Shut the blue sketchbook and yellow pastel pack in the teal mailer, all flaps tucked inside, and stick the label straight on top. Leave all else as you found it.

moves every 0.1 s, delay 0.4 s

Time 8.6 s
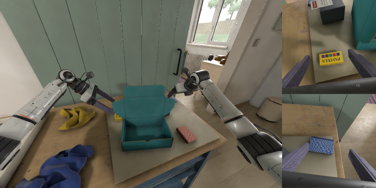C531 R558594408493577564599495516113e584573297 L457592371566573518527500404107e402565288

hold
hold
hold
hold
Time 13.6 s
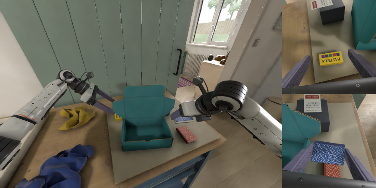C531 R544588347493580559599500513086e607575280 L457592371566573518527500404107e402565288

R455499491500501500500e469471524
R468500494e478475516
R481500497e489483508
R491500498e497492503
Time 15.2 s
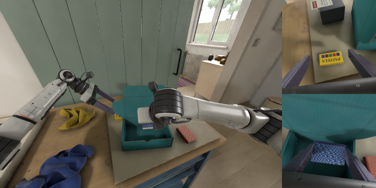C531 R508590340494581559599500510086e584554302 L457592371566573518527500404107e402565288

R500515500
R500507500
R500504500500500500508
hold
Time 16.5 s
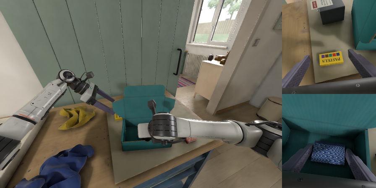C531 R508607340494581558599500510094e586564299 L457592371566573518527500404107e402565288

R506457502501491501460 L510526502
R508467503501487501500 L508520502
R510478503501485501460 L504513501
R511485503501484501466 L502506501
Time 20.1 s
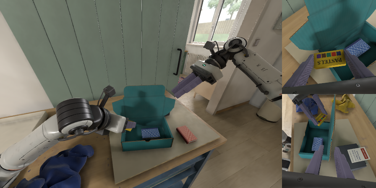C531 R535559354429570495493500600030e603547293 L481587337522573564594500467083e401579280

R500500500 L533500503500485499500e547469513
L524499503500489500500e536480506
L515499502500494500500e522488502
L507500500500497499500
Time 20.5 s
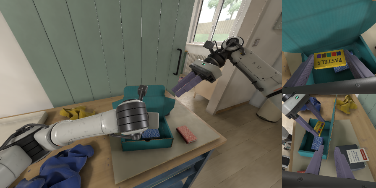C531 R535559355430571493490499599030e600546295 L498587339503573568600500495083e422565295

hold
hold
hold
hold
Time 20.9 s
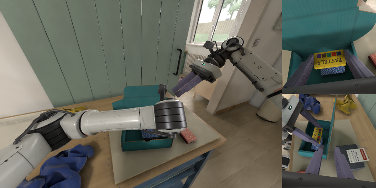C531 R535559355430571494490499599030e600546295 L507587340493573568600501510083e439555299

L500505500e499500500
L500512500e495497501
L500522500e494495501
L499530500e494494501
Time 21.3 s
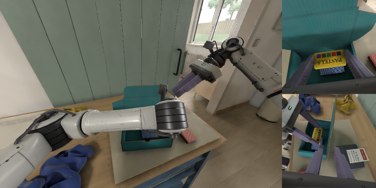C531 R535559355430571494490499599030e600546295 L508587340493573568599500510083e439555299

L499529500e496493501
L499522500e497492501
L500513500e498492501
L500506500500500500508e499493501
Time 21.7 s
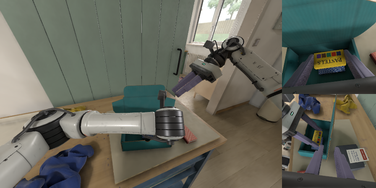C531 R535559355430571494490499599030e600546295 L508594340493573568600500510083e438554299

L500502500
hold
hold
hold
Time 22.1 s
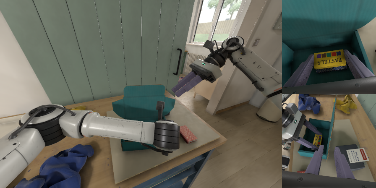C531 R535559355430571494490499599030e600546295 L507603340493573568599500510083e437550300

hold
L500495500
L500487500
L500474500e498481501
Re500499500 L500463500500501500460e498468500
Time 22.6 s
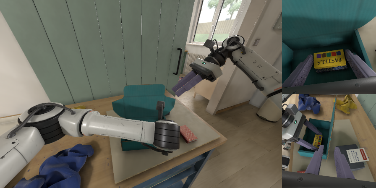C531 R535558355430571494490499599030e600545295 L507602340493573568599500510091e437549300

L500456501500505500460e492465499
L500454503500510500460e483472498
L499457505500514500460
L499461505500517500460
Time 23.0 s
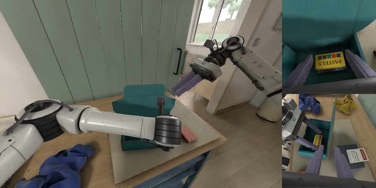C531 R535559355430571493490499599030e600546295 L507596340493573568599500510091e437545300

L499463505500518500460
L499462505501518500460
L499462504501518499460
L499463504500517499469
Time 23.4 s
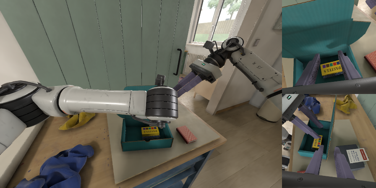C531 R535559355430571494490499599030e600546295 L507578341503573568600500496051e431533299

L498464506500517500500
L498466508501518500500
L497470512501518500500
L497475516501518500500
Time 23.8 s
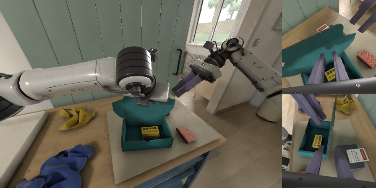C531 R535559355430571494490499599030e600546295 L507561343522572565595499469011e419528296

L496484521500517500500
L495494524500517500500
L495503522501518500500
L495508518501518500500
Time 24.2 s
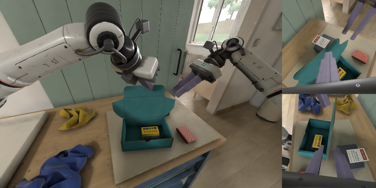C531 R535559355430571494490499599030e600546295 L506546347539572558583499445000e412526294

L496512511501518499500
L497514506501518499500
L497513503501516500500
L498512501501514500500
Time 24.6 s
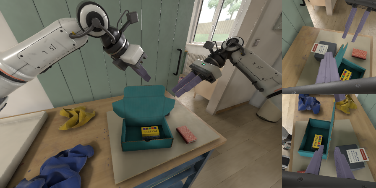C531 R535559355430571494490499599030e600546295 L504542356553572545566499425000e410530294

L499509500501510500500
L499506500501506500500
L499502500500503500500
hold
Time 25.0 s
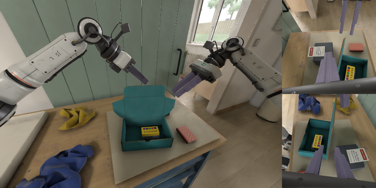C531 R535559355430571494490499599030e600546295 L502548360564571530544499410000e410536295

hold
L500500500
R500500500500500500496
R497503500 L500500499
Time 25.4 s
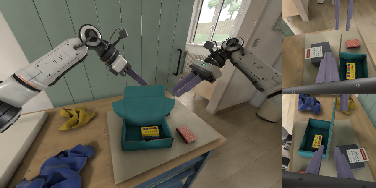C531 R535559355430571494490499599030e600546295 L501551360567570523533500406000e411538295

R493507500499500500488
R486514499 L501500498
R480519498 L501501498
R477523498
R476525498
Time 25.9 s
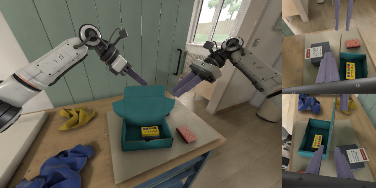C531 R535560355430571494490499599030e600546295 L502551359567571523533500406000e411538295

R479522498
R484515498
R490509499
R495505500
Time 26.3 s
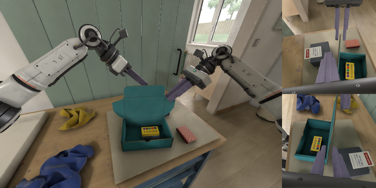C531 R527568354430571493490500599018e599551296 L502551359567571524533500406000e411539295

hold
R500501500
R500500500500501500482
hold
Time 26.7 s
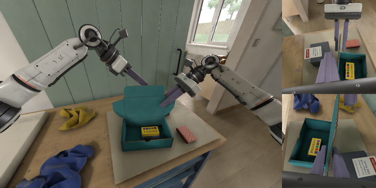C531 R519575354430571493490500599018e597555296 L502551359567571524533500406000e411539295

R500500500
hold
hold
hold
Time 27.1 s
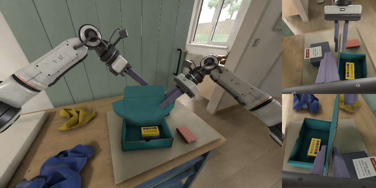C531 R519576354430571493490500600018e597555296 L502551359567571524533500406000e411539295

L500500497
L500500493
L501500488500502500500
L502500483500504500500
L502503478500505500500
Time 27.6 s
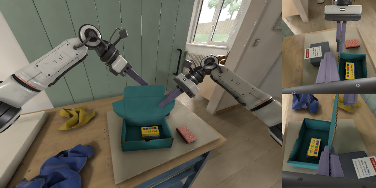C531 R519575354430571494491500600002e598555296 L502551359567571524533500406000e411539295

L502508476500506500500
L502515477499507501500
L502522480499507501500
L501527485498505501500
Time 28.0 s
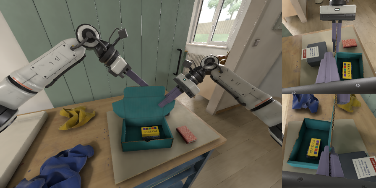C531 R519575354430571493490499600002e598555295 L502551354567571522531500405000e408539295

L500528491498503501500
L499527496
R501501502499501500500 L499525502499501501500
L499520505
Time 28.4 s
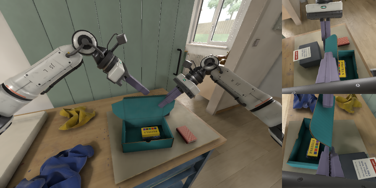C531 R519576353430571493489498599002e598556296 L503555345569570517523501403000e405544293

L499515503
L499506502
L499495502
L499481501
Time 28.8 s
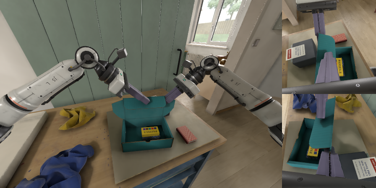C531 R519576354430571493490499599002e597556296 L503564344570570515520501402000e403549292

R501501499500499500518 L496469501500500501530
R501501499500499500500 L486467502
L474473502
L462485503
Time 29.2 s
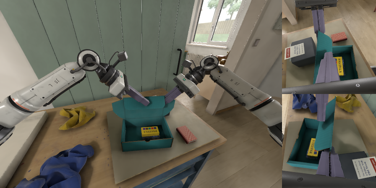C531 R519575354430571494491500600002e597555296 L503565344570570514520500402000e403549292

L455496503
L452505503499501501500
L452510504499502504500
R503500500500500498500 L454517505499503508500
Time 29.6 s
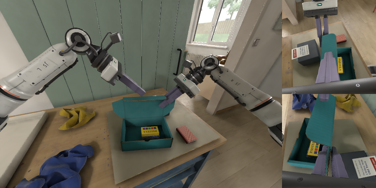C531 R519576354430571493491500600020e597556296 L497552344569571514520500402002e402542292

R507501500501500495500 L457524505499505511500
R512502501501500490500 L461526505498505512500
R517502502501500486500 L467523504498504511500
R522503502501500484500 L477516503499503508500
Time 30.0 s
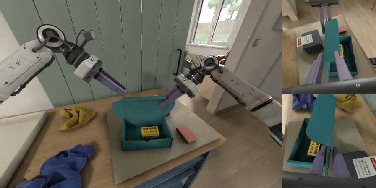C531 R519576354430571493491500600020e598556296 L476553346568573513518500402030e393544286

R524504502502500483500 L486510502499502506500
R523503502502500483500 L494504501500501503500
R521502502501500484500 L499501500
R515501502501500489500
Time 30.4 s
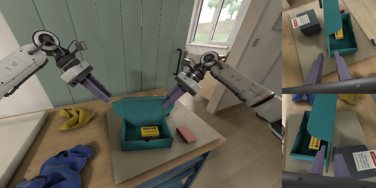C531 R524576354440580494491500600020e597551297 L459563347556583506512500401030e391543284

R509501501501500493500
hold
L500500500
hold
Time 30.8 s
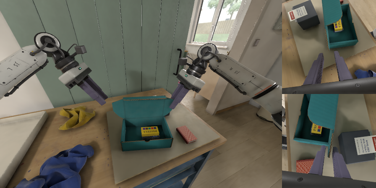C531 R534578355462592496491500600020e595545298 L455566348552585505509500400030e391543285

R500500500
hold
R498500500 L499500500 B499500498
R497500501500499500500 L497500499 B499500495
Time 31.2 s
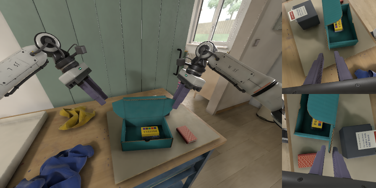C531 R536578355468595497491500600020e595543298 L455566348552585505510500400030e391543285

R496500501 L496500498500499500500 B500500492
R495500502500499500500 L495500498 B500500489
R493501503500498500500 L493500498500498500500 B500500486
R490500502500498500500 L491500497500498500500 B500500483
R487500503500498500500 L488500496500498500500 B500500481
R485500504500497500500 L486500495500497500500 B500500480
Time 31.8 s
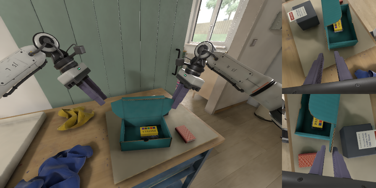C531 R535578356468595497490500599020e594543299 L454566348552585505510500401030e390543284

R483500503500496500500 L485500494500496500500 B500500479
R482500503500496500500 L483500494500496500500 B500500478
R481500504500497500500 L482501493499496500500 B500500478
R480500504500497500500 L482501492499497500500 B500500479
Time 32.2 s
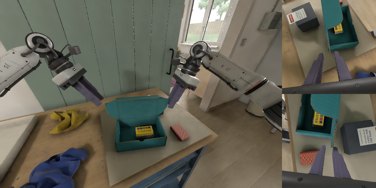C531 R531578357468595496487500599020e590543301 L450566346552585507513500401030e387543281

R479500504500496500500 L482500492500497500500 B500500480
R480500503500496500500 L482499492500496500500 B500500482
R481500502501496500500 L483500493500496500500 B500500484
R483500502501496500500 L485500493500497500500 B500500487
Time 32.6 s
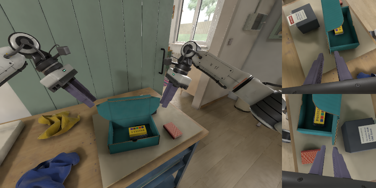C531 R523578358468595494481500598020e583541304 L443566343551585510519500402030e381544276

R485500502500497500500 L487500493500497500500 B500500489
R487500501500498500500 L489500494500497500500 B500500492
R489500501500498500500 L491500495
R491500501 L493500496500499500500
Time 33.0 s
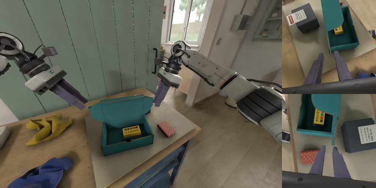C531 R514578359469595492475500597020e574540306 L435566340551585513525500403030e376545270

R493500500500499500500 L494500497500498500500
R496500500 L496500498
hold
hold
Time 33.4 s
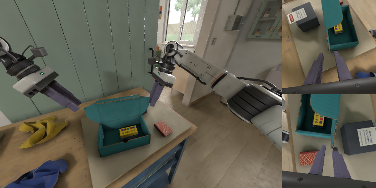C531 R508578360469595491471500596020e568539307 L430566337550585515528500404030e373545266

R500500500
hold
hold
R499500501 L502503501499500502494
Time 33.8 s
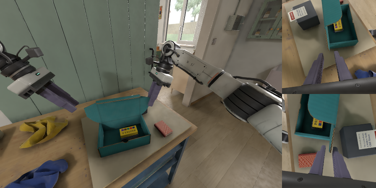C531 R506578360469595490470500596020e566538307 L429566336550585516530500405030e372545264

R499500502 L504507503499500504488
R498500502 L508513505498500506500
R498500502 L512518505497500509500
L514520505497500510500
L513518504497500509500
L509513503498500507500
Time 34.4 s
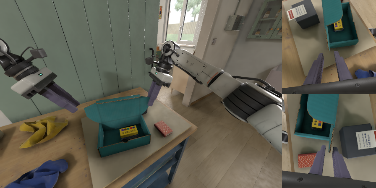C531 R506578361469595490470500596020e566538307 L429568337547587515530500405028e373545266

R499500501 L505508502499500505500
L503504501
hold
hold
